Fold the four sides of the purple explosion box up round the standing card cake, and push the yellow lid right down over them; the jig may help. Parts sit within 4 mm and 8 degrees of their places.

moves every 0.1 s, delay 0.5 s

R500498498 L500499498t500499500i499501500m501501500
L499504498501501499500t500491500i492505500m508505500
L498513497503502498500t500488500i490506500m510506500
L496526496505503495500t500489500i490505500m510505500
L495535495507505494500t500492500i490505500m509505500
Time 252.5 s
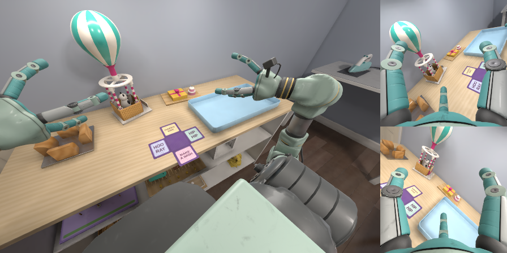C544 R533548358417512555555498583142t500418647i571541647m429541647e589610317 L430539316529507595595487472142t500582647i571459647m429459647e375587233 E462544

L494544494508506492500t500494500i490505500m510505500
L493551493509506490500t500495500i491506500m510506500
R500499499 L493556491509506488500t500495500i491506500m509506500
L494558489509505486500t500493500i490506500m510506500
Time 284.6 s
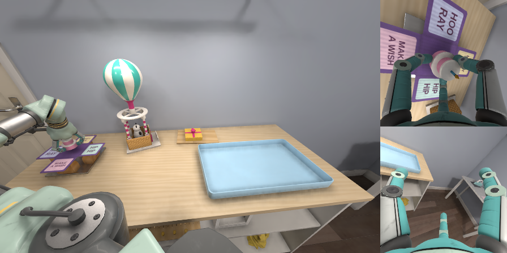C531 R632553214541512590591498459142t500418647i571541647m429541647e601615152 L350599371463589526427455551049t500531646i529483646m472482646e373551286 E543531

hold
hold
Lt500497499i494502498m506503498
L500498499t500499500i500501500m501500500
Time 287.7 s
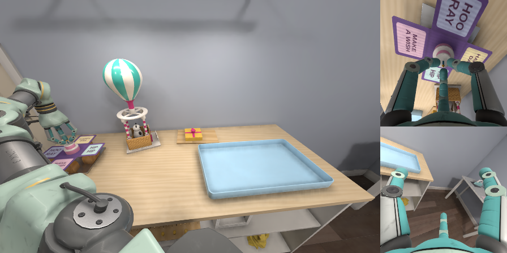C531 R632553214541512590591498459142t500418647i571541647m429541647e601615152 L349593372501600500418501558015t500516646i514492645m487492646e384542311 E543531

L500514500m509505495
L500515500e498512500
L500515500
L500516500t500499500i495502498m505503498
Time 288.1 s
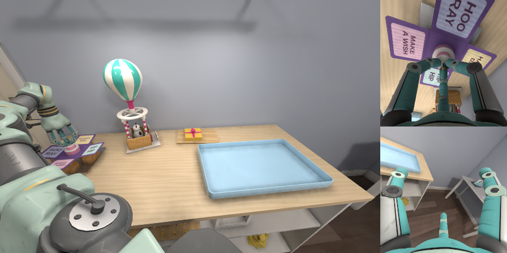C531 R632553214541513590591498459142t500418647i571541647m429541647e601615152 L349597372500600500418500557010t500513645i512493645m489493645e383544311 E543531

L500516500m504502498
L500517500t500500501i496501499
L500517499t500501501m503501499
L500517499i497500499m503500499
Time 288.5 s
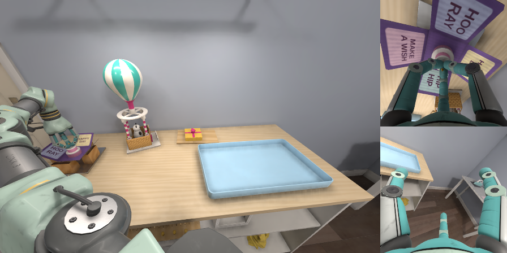C531 R632553214541512590591498459142t500418647i571541647m429541647e601615152 L349602372500600500418500557000t500507643i508497643m493497643e382547310 E543531

L500514499t500502501i498499500m502499500
L500509499t500503501i500498500m501499500
L500502499t500503502i501498501m500498501
L500492499t500504502i501498501m499499501
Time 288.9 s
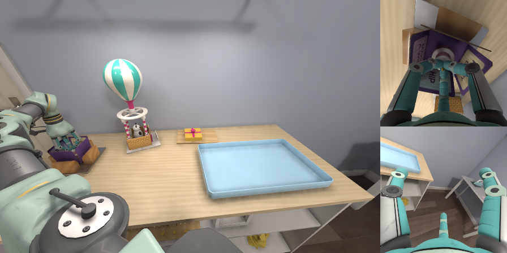C531 R632553214541512590591498459142t500418647i571541647m429541647e601615152 L350607372500600500418500557001t500508643i508497643m492497643e382549310 E543531

L500482499
L499471499t500501500i499500500
L499465498t500502501i503498502m496498502
L500464498
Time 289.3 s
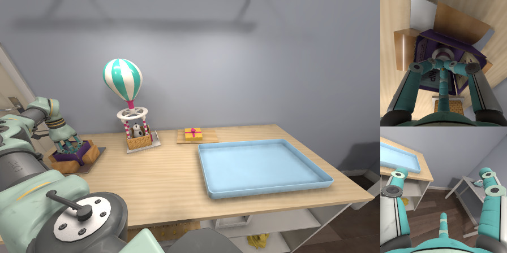C531 R632553214541512590591498459142t500418647i571541647m429541647e601614152 L350610372500600500418500557002t500509644i509496644m492496644e381551310 E543531

L500468498
L500479499t500501501
L500490499
hold
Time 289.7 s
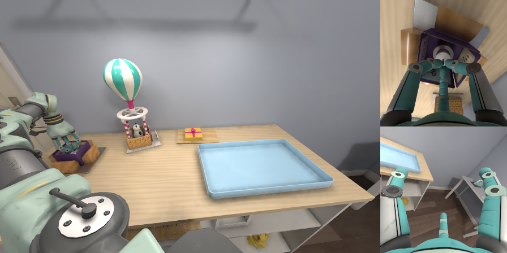C531 R632553214541513590591498459142t500418647i571541647m429541647e601614152 L349601372500600500418500557008t500513646i510494645m490494646e382547310 E543531

hold
hold
hold
hold
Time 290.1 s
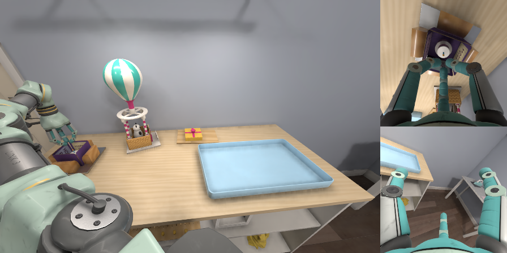C531 R632553214541513590591498459142t500418647i571541647m429541647e601614152 L349594372500600500418500557012t500514647i512493646m488493646e384542311 E543531

L499498498
hold
hold
L500498498
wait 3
L509496497502499501500t500508500i507496500m493496500e491502487
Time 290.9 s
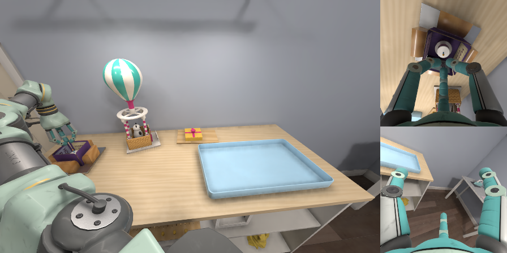C531 R632553214541513590591498459142t500418647i571541647m429541647e601614152 L349594372500600500418500557012t500514647i512493646m488493647e384542311 E543531

L519495495504499502500t500517500i514492500m485491500
L532494491506497503500t500518500i516491500m484490500
L540496487508497503500
L549499484509496503500
L554503482510496503500e484520457
L557509479510495502500
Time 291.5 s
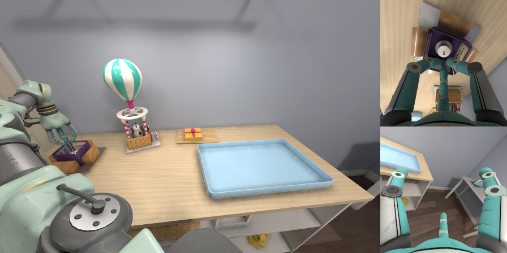C531 R632553214541513590591498459142t500418647i571541647m429541647e601615151 L352594371499600501418499557026t500522647i518490646m482490646e381543306 E543531

L556515478510495501500
L552519478508496501500
L548520480507496501500
L541519483506497500500e497522488
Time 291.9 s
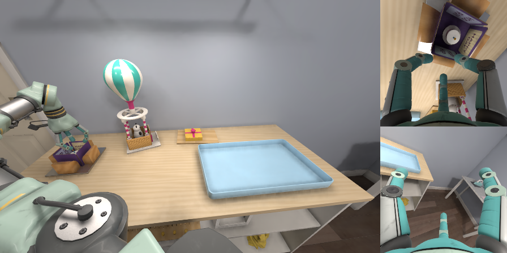C531 R632554214541512590591498459142t500418647i571541647m429541647e601615152 L370594366493599513415487551051t500534647i529483647m471483647e374546291 E543531

L533516486505498500500e499521491
L520510490503499499500e500514496
L509503495
hold
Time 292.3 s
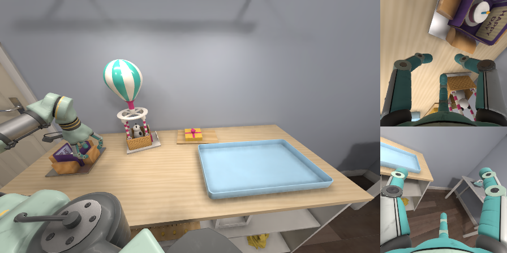C531 R632554214541512590591498459142t500418647i571541647m429541647e601615152 L386600360490597523413481546052t500534647i529483647m471483647e372555281 E543531

hold
L500499500500500500500
hold
hold
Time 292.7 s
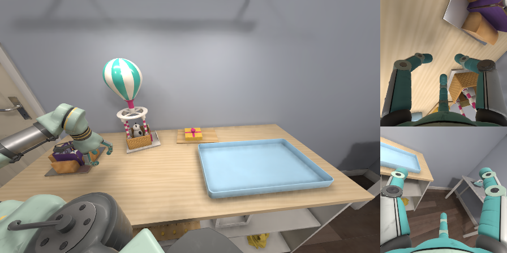C531 R632553214541513590591498459142t500418647i571541647m429541647e601614152 L395604356490596527412479543052t500534647i529483647m471483647e371560278 E543531

hold
hold
L499499500
hold
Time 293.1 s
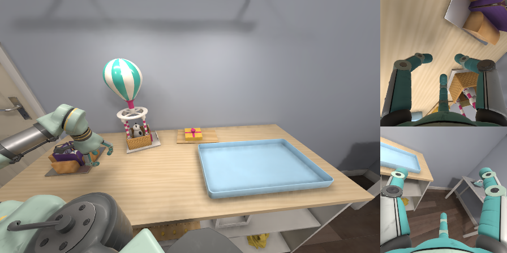C531 R632553214541512590591498459142t500418647i571541647m429541647e601614152 L395604357490596527412479543052t500534647i529483647m471483647e371560278 E543531

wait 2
B503498498
B512493492
B524485483
L504498501 B537476475
B547470469
B552466465
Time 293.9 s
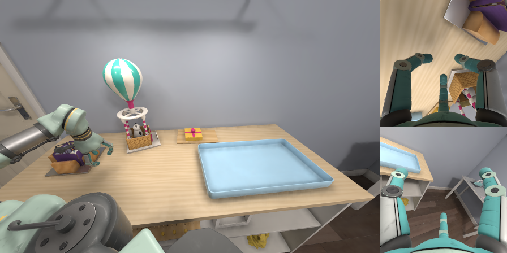C531 R632553214541512590591498459142t500418647i571541647m429541647e602614152 L395604357490596527412479543052t500534647i529483647m471483647e372560279 E543531

B553465463
B550467465
B544471470
B535478476
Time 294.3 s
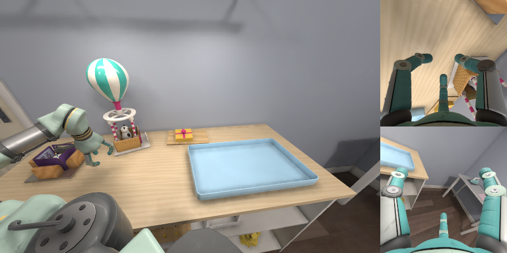C531 R633553214541512590591498459142t500418647i571541647m429541647e600614152 L396604357490596527412479543052t500534647i529483647m471483647e368560276 E543531

B523486484
hold
hold
hold
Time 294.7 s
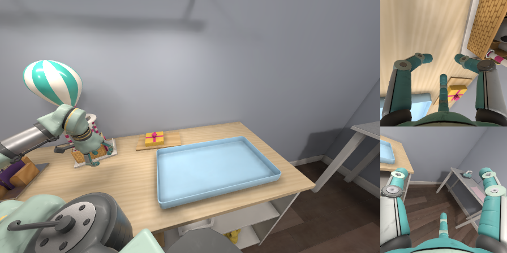C531 R632553214541513590591499459142t500418647i571541647m429541647e600614151 L394604357490596527412479543052t500534647i529483647m471483647e370560278 E543531

hold
hold
hold
hold
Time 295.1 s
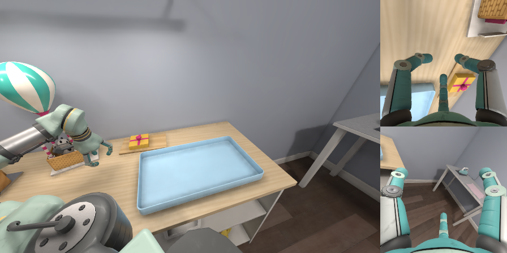C531 R631553214541512590591498459142t500418647i571541647m429541647e601614152 L394604356490596527412479543052t500534647i529483647m471483647e371560278 E543531

hold
hold
E503500
E521499
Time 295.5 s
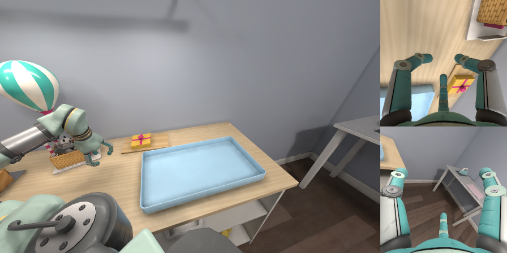C531 R632553214541513590591498459142t500418647i571541647m429541647e601614152 L395604357490596527412479543052t500534647i529483647m471483647e371560278 E543531

E551496
E582494
E598493
E592493
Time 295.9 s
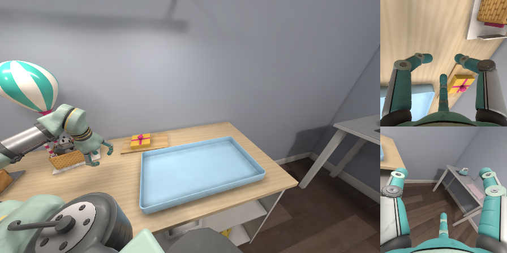C531 R632553214541512590591498459142t500418647i571541647m429541647e601614152 L395604357490596527412479543052t500534647i529483647m471483647e371560279 E543531

E564495
hold
hold
hold
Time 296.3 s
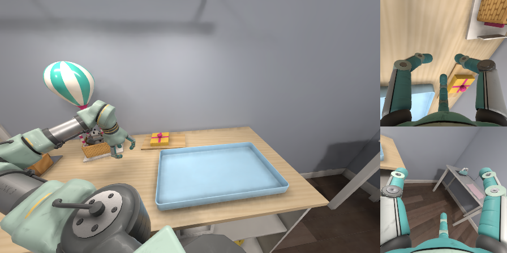C530 R622553174567512573574498433142t500418647i571541647m429541647e573615124 L440605382499596529429479568052t500534647i529483647m471483647e393560315 E560530

hold
hold
hold
L506497505499499500500
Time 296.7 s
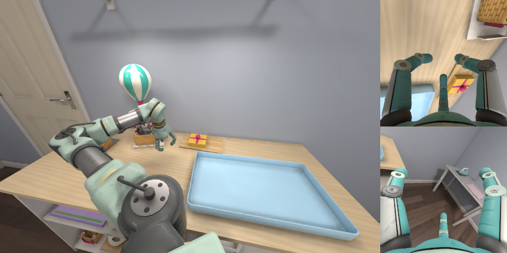C529 R611554154578512561562498422142t500418647i571541647m429541647e555615113 L466605390504596528442479578052t500534647i529483647m471483647e409561331 E570529

L514494512497497501500
L523492520496496501500
L529491524495495502500
L535490529494494501500
L540490532493492501500e548492544
L544491534492491501500e555495544
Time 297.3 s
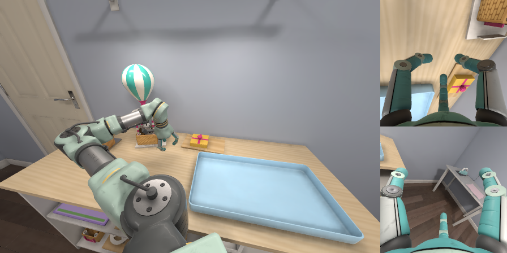C529 R611554154578512561562498421142t500418647i571541647m429541647e555615113 L469604392503596527441480578052t500534647i529483647m471483647e412560334 E570529

L546493534492491501500e560499542
L547497533492491500500
L548500532493490499500
L546503529493490498500
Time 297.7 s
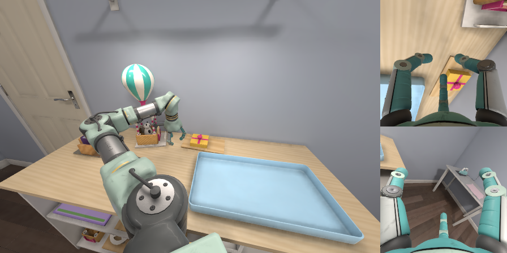C529 R611554154578512561562498421142t500418647i571541647m429541647e555615113 L480601401500598520436485575052t500534647i529483647m471483647e425555348 E570529

L543504526494491498500
L537503521495492498500
L530503517496493498500
L518501510
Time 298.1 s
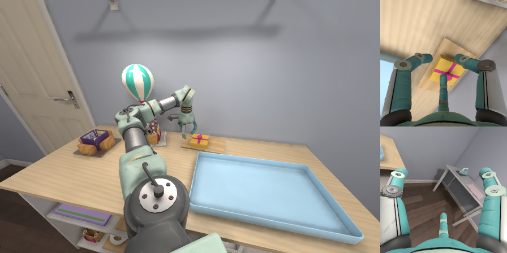C529 R611554154578513561562498421142t500418647i571541647m429541647e555615112 L497600413498600509427492568052t500534647i529483647m471483647e446556362 E570529

L507499504499498500500
L500498500
hold
hold
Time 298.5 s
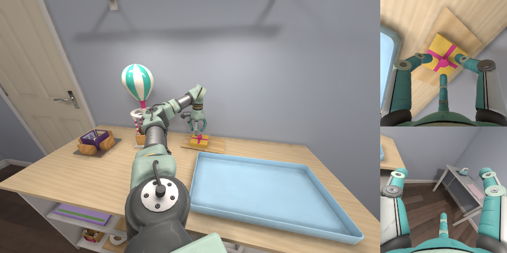C529 R611554154578513561562498421142t500418647i571541647m429541647e554615112 L512603422500600500420500560052t500534647i529483647m471483647e466558368 E570529

L500507498500499499500
L501516498500498499500
L500523498501496499500
L500524499501496500500
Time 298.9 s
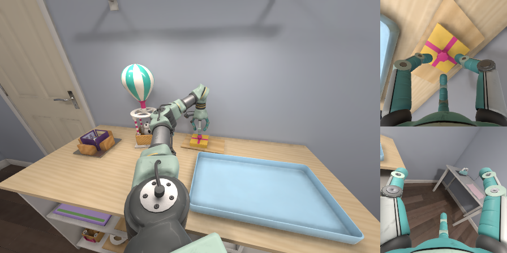C529 R611554154578512561562498421142t500418647i571541647m429541647e554615112 L513603422500600500419500559052t500534647i529483647m471483647e470559369 E570529

L500521499501496500500
L501517498
L500510498500498499500
hold
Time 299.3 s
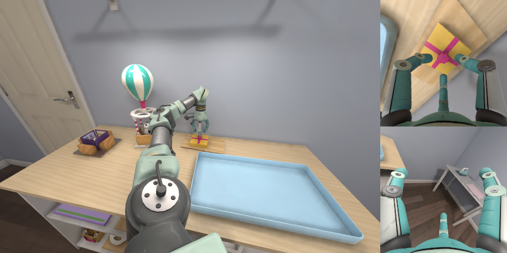C529 R611554154578513561562498421142t500418647i571541647m429541647e554615112 L514608422500600500418500557052t500534647i529483647m471483647e469560369 E570529

hold
hold
hold
hold
